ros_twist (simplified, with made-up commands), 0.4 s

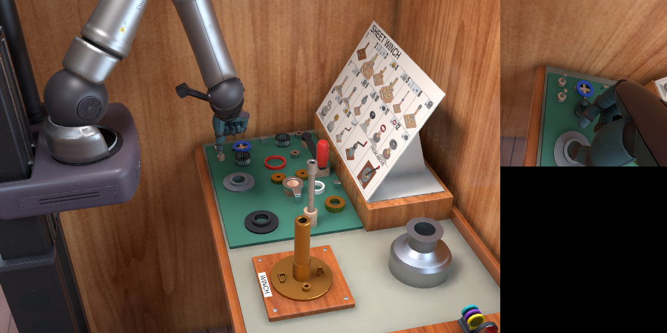R 349 217 145, -17 6 -98, 40 92 -1, 9, tips 15 30 124, 15 64 125, 6 44 74, -10 40 66, -22 39 60. Base. Camera 206 -1041 954, 14 81 -57, 98 -19 -3

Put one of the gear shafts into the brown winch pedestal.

twist: {linear: {x: 0.035, y: 0.209, z: -0.092}, angular: {x: 0.02, y: 0.04, z: 0.39}}
gripper: {position: 0.009}
thumb: {thumb_x: 0.000, thumb_y: 0.000, thumb_z: 0.000}
index: {index_x: 0.000, index_y: 0.000, index_z: 0.000}
middle: {middle_x: 0.000, middle_y: 0.000, middle_z: 0.000}
ring: {ring_x: 0.000, ring_y: 0.000, ring_z: 0.000}
little: {little_x: 0.000, little_y: 0.000, little_z: 0.000}
cmd_vel: {linear: {x: 0.000, y: 0.000}, angular: {z: 0.000}}
